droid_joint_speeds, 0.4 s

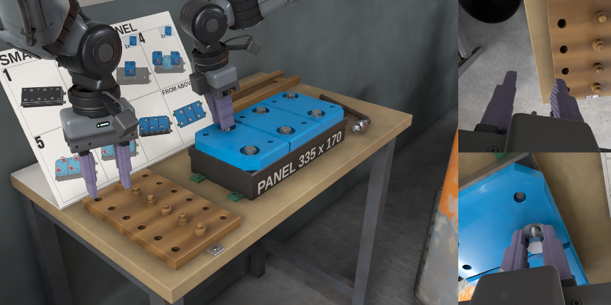R joints 4 4 -54 77 -15 -85 -6, 267 -3 85, -3 -18 -98, 97 -26 1, 20. L joints -20 48 -25 105 -48 -50 66, 205 315 112, 0 0 -100, -34 -94 0, 40. Torso joints 727. Base. Camera -361 656 511, 60 -64 -48, -74 -68 -1

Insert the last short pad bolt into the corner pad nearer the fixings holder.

[0.01, 0.00, -0.02, -0.04, 0.01, 0.04, 0.01, 1.00, 0.00, 0.00, 0.00, 0.00, 0.00, 0.00, 0.00, 0.58, 0.000, 0.000, 0.000, 0.000]
